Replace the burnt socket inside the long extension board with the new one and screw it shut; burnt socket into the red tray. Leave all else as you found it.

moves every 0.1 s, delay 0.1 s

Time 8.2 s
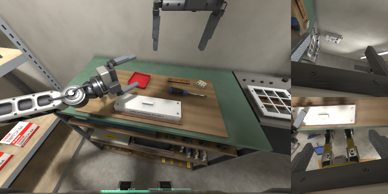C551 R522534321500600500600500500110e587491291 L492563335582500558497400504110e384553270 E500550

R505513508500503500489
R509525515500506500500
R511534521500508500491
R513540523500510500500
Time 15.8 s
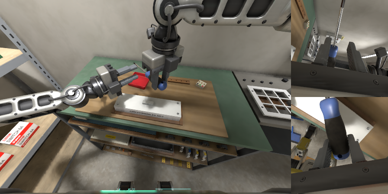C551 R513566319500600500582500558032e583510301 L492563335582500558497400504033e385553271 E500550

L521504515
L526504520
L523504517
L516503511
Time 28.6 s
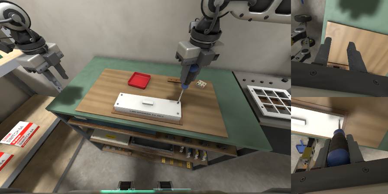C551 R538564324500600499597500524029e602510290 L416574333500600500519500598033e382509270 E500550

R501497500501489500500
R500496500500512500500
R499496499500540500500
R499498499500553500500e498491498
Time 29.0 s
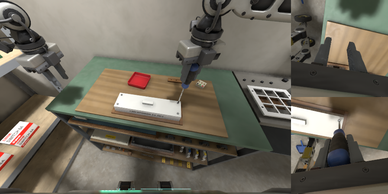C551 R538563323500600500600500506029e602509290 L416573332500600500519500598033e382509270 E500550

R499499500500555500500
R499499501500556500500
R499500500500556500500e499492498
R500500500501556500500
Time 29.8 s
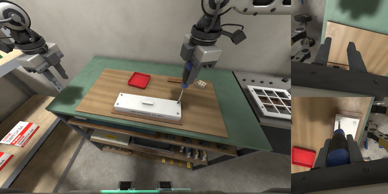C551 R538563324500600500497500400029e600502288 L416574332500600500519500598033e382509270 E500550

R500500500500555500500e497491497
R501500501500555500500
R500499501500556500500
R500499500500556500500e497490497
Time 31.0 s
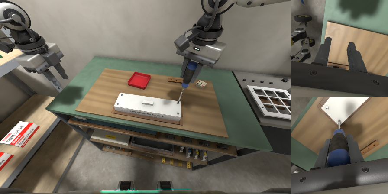C551 R538563324500600500442500581029e595489284 L416573332500600500519500598033e382509270 E500550

R500500499500553500500e499497498
R500503499500541500500
R501506500500523500500
R500504500500490500500
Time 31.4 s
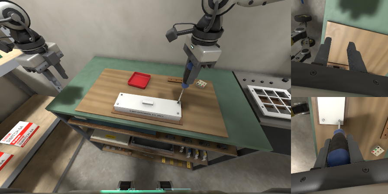C551 R538564324500600500497500600029e595488283 L416573332500600500519500598033e382509270 E500550

R499503500500460500500
R499503501500446500500
R500502501500444500500
R500502501500443500500
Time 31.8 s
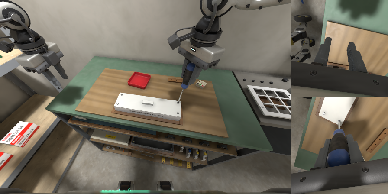C551 R538564324500600500435500576029e597493285 L416573333500600500519500598033e382509270 E500550

R500502500500443500500e505511504
R500502500499443500500
R500502499499443500500
R500502499499443500500e504509502
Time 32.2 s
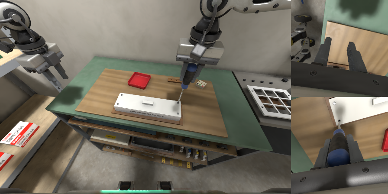C551 R538564324501600500400501503029e599498287 L416574333500600500519500598033e382509270 E500550

R500502499500443500500
R501502499499444500500
R501502500499444500500
R501502500499443500500e503508502
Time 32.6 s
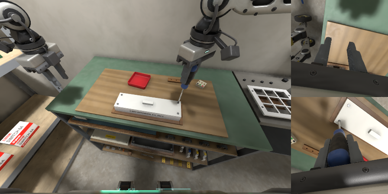C551 R538564324500600500430500429029e600501288 L416573332500600500519500598033e382509270 E500550

R501502500499443500500
R501502500500443500500
R501503500500443500500
R501502500500443500500e502506501
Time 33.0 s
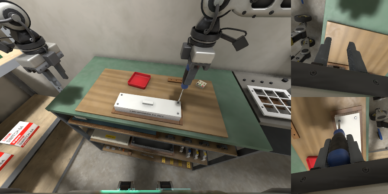C551 R538564323500600500506500400029e601505289 L416573333500600500519500598033e382509270 E500550

R501502500500444500500
R501503501500443500500
R501503501500443500500
R501503501500443500500e501506501
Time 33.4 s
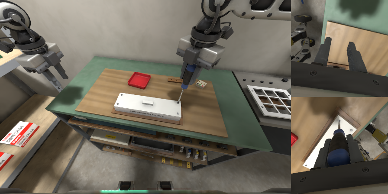C551 R538564323500600500578500437029e602508290 L416573333500600500519500598033e382509270 E500550

R501502501500443500500
R500503501500443500500
R500503501500447500500
R500503501500467500500
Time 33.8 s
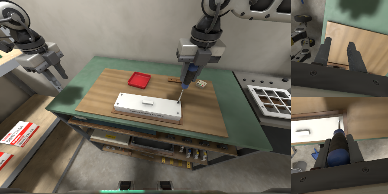C551 R538564324501600500599500513029e602510290 L416573333500600500519500598033e382509270 E500550

R500503501500487500500
hold
hold
R501499500501492501500e501497498
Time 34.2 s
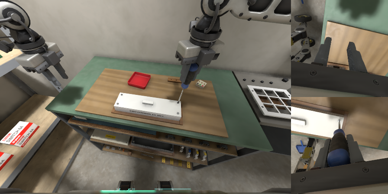C551 R538564324501600499597499524029e602511291 L416573333500600500519500598033e382509270 E500550

R501497499501489501500
R500496499501511500500
R499497500500539500500 L500500500
R499498500500553500500
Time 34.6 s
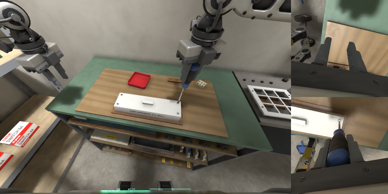C551 R538563323500600500600500506029e602509290 L416573333500600500519500598033e382509270 E500550

R500499500500555500500e499491498
R500500500500556500500
R499500500500556500500
R499500500500556500500e498492498
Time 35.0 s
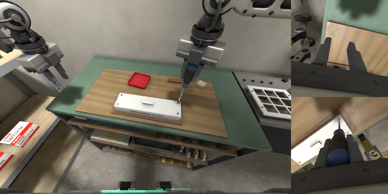C551 R538563323500600500572500430029e601507289 L416574333500600500519500598033e382509270 E500550

R499499501500556500500
R500499501500556500500
R500500501500556500500
R500500500500555500500e498491497
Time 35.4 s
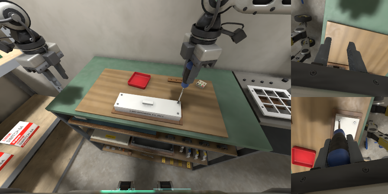C551 R538563324500600500497500400029e601504289 L416573333500600500519500598033e382509270 E500550

R500500500501555500500
R500500500501556500500
R500500501500556500500e497491498
R500499501500556500500
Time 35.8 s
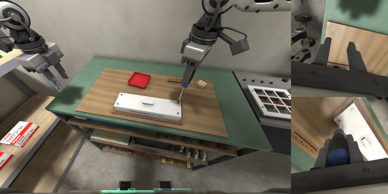C551 R538563324500600500424500435029e600500287 L416573333500600500519500598033e382509270 E500550

R500499501500556500500
R501500500500556500500e497490497
R501500500500556500500
R500500500500555500500
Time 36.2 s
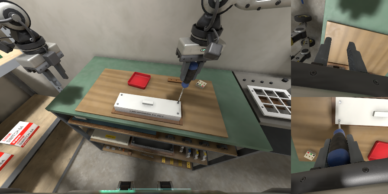C551 R538563324500600500401500513029e598496286 L416574333500600500519500598033e382509270 E500550

R501500500500555500500
R501499500500556500500e494487495
R501499499500556500500
R500499499500556500500
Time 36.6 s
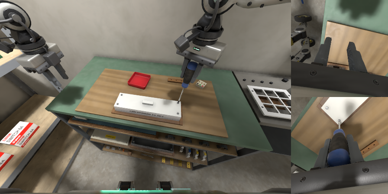C551 R538563324500600500442500582029e596491284 L416573332500600500519500598033e382509270 E500550

R500501499500553500500
R500503500500541500500
R500505500500522500500
R500505500500490500500
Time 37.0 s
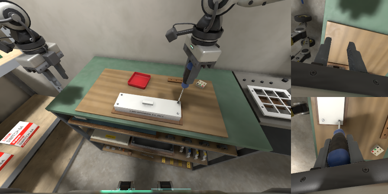C551 R538564324500600500497500600029e595488283 L416573333500600500519500598033e382509270 E500550

R500503501500460500500e503508504
R500503501499446500500
R500502501500444500500
R500502500500443500500
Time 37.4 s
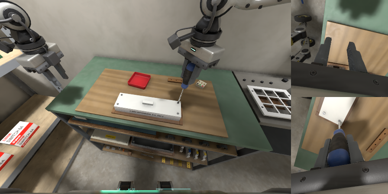C551 R538564324500600500435500576029e597492285 L416574333500600500519500598033e382509270 E500550

R500502500500443500500e505511503
R500502500500443500500
R500502499500443500500
R500502499499443500500
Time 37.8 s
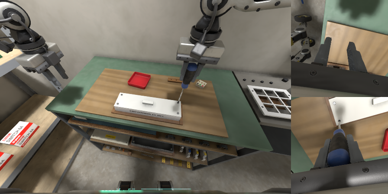C551 R538564324500600501400500503029e599497286 L416573333500600500519500598033e382509270 E500550

R500502499499443500500e504509503
R501502499499443500500
R501502499499443500500
R501502500499443500500e503509502
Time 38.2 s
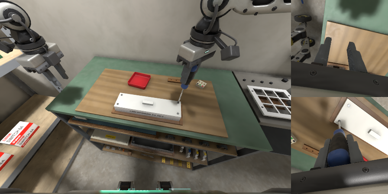C551 R538564324500600501430500428029e600501288 L416574333500600500519500598033e382509270 E500550

R501502500499443500500
R501502500500444500500
R501502500500444500500e502508502
R501502500500443500500
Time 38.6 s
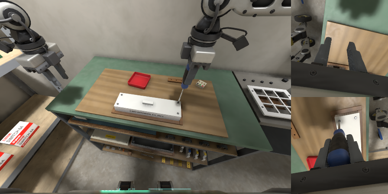C551 R538564324500600500505500400029e601504288 L416573333500600500519500598033e382509270 E500550

R501502500500443500500
R501502501500443500500e501507502
R501502501500443500500
R501502501500443500500
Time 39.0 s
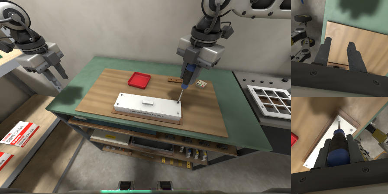C551 R538564324500600500578500437029e602507289 L416573333500600500519500598033e382509270 E500550

R501502501500443500500
R501502501500443500500e501505501
R500502501500447500500
R500502501501466500500
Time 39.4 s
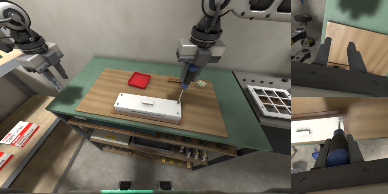C551 R538564324500600499599500513029e602509290 L416573333500600500519500598033e382509270 E500550

hold
hold
hold
R500499500500491500500
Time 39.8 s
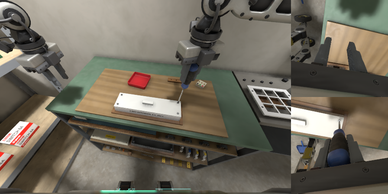C551 R538564324500600500597500523029e602510290 L416573333500600500519500598033e382509270 E500550

R501497500500488500500
R500496499500511500500
R500497499500539500500
R499498500501553500500e499491498
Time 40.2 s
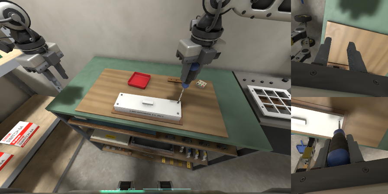C551 R538563323500600500600500506029e602509290 L416573333500600500519500598033e382509270 E500550

R499499500501556500500
R499500500500556500500
R500500500500555501500e498493498
R500500501500555500500
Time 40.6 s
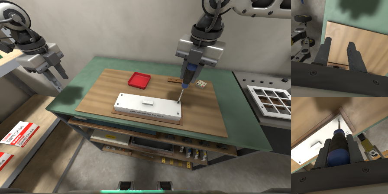C551 R538563323500600500572500430029e601506289 L416574333500600500519500598033e382509270 E500550

R499499500500556500500
R499499501500556500500e498491498
R500500501500556500500
R500500500500556500500
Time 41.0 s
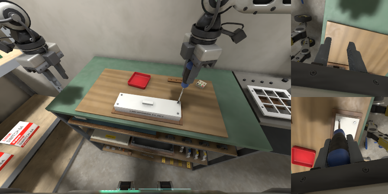C551 R538563324500600500497500400029e600503288 L416573333500600500519500598033e382509270 E500550

R500500500500556500500e498491497
R500500501500556500500
R500499501501556500500
R501500500500555499500
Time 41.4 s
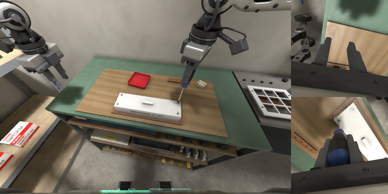C551 R538563324500600500424500435029e600499287 L416574333500600500519500598033e382509270 E500550

R501500500500555500500e495489497
R500500501500556500500
R500499500500556500500
R501499500500556500500
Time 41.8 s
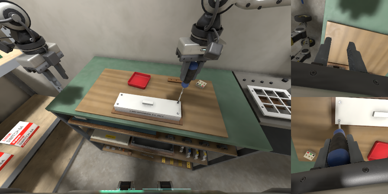C551 R538563324500600500401500512029e598495286 L416573333500600500519500598033e382509270 E500550

R501500500500556500500e495488496
R500500500500556500500
R500499499500556500500
R501500499500555500500
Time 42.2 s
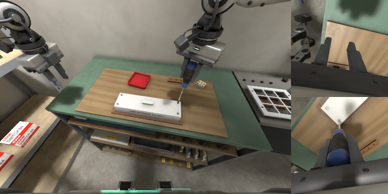C551 R538563324500600500442500582029e596490284 L416574333500600500519500598033e382509270 E500550

R501501499500553500500e492487495
R500503500500541500500
R500504500500522500500
R500504500500490500500
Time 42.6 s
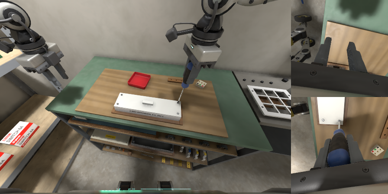C551 R538564324500600500497500600029e594486283 L416573333500600500519500598033e382509270 E500550

R500503501500461500500
R500503501500446500500
R500503501500443500500
R500502500500443500500
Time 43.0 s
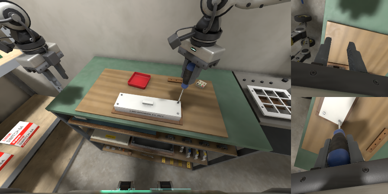C551 R538564324500600500435500576029e596491285 L416573333500600500519500598033e382509270 E500550

R500502500500443500500e505510503
R500503500500443500500
R500503500499443500500
R500503500499443500500
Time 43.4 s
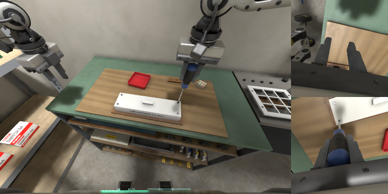C551 R538564324500600500400500503029e598496286 L416573333500600500519500598033e382509270 E500550

R501502499500443500500e505510502
R501503499500443500500
R501503499499443500500
R501503500499444500500e502509503
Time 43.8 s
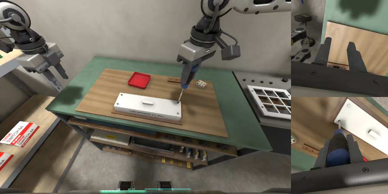C551 R538564324500600500430500428029e600500288 L416573333500600500519500598033e382509270 E500550

R501503500499444500500
R501503500500443500500
R501503500500443500500
R501503500500443500500e502508502
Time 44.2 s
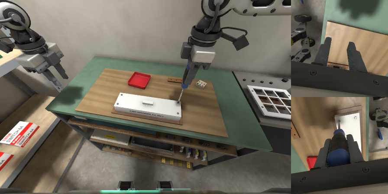C551 R538564324500600500506500400029e601504288 L416573333500600500519500598033e382509270 E500550

R501503501500443500500
R501502501500443500500
R501502501500443500500e501507502
R501502501500443500500
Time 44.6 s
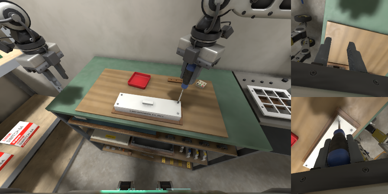C551 R538564323500600500578500437029e601507289 L416573333500600500519500598033e382509270 E500550

R501503501500443500500
R501502501500443500500e502507501
R501502501500447500500
R500503501501467500500
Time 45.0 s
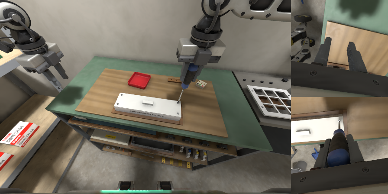C551 R538564324500600500599500513029e602509290 L416573333500600500519500598033e382509270 E500550

R500503500501487500500
hold
hold
R501499501500491500500
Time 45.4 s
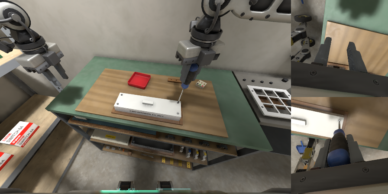C551 R538564323501600500597499524029e602510290 L416573333500600500519500598033e382509270 E500550

R501497500500488500500
R500496500500512500500
R500497499500540500500e499492498
R499498500500553500500
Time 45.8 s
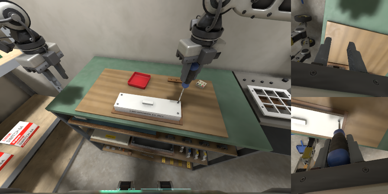C551 R538563323500600500600500505029e602508289 L416573333500600500519500598033e382509270 E500550

R499499500500555500500
R499500500500556500500e499492498
R500500500501556500500
R500499500501556500500
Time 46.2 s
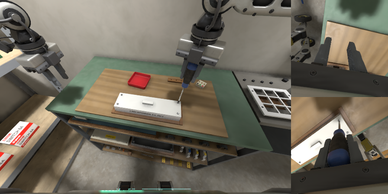C551 R538563323500600500572500430029e601505289 L416573333500600500519500598033e382509270 E500550

R499500500500555500500e498492498
R499500501500555500500
R500500501500556500500
R500500501500556500500e498491497
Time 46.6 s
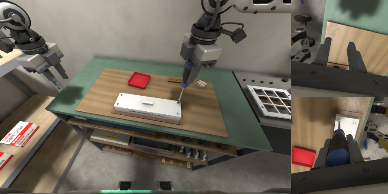C551 R538563324500600500497500400029e600502288 L416573333500600500519500598033e382509270 E500550

R500500501500556500500
R500499501501556500500
R500499500500556500500
R500500500500556500500e497489497
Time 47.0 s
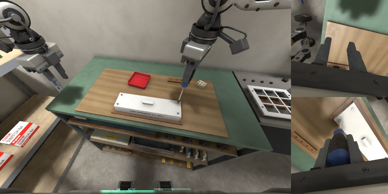C551 R538562324500600500424500435029e599499287 L416573333500600500519500598033e382509270 E500550

R501500500500556500500
R501499500500555500500
R501500500500555500500e495489496
R500500500500556499500
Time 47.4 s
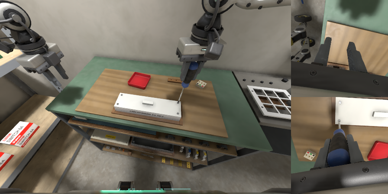C551 R538563324500600500401500512029e598494285 L416574333500600500519500598033e382509270 E500550

R500499500500556499500
R501499500500556500500
R501500500500556500500
R500500499500556500500
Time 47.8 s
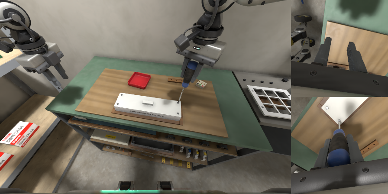C551 R538563324500600500442500582029e596490284 L416573333500600500519500598033e382509270 E500550

R500500500500553500500e498495498
R500503500500540500500
R501506500500522500500
R500505499500490500500
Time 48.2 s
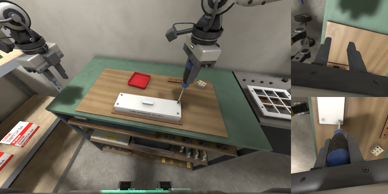C551 R538564324500600500497500600029e595488284 L416574333500600500519500598033e382509270 E500550

R500503500500461500500
R500502501500447500500
R500502501500443500500
R500502500500443500500
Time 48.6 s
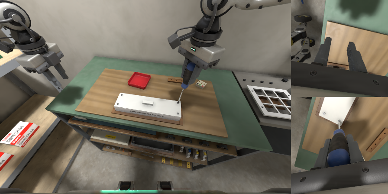C551 R538564324500600500435500576029e597493285 L416574333500600500519500598033e382509270 E500550

R500502500500443500500e504510503
R500502500500443500500
R500502499500443500500
R500502499499443500500
